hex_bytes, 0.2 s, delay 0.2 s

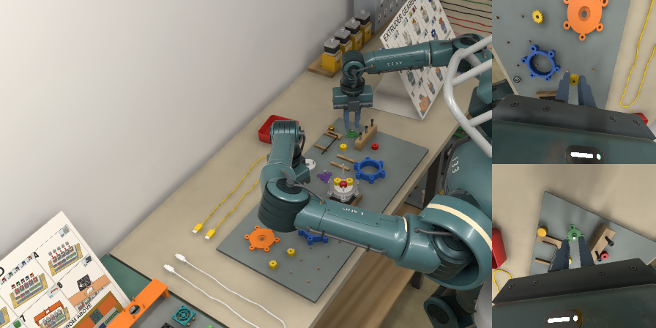R 199 1137 1382, 0 100 0, 100 0 -2, 18. L 0 1095 1060, 0 100 1, -61 -1 79, 16. Base. Camera 1193, -7 68 73, 99 10 0

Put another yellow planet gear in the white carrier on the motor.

800800800800800800D5963066374C80A806480FF7800800800
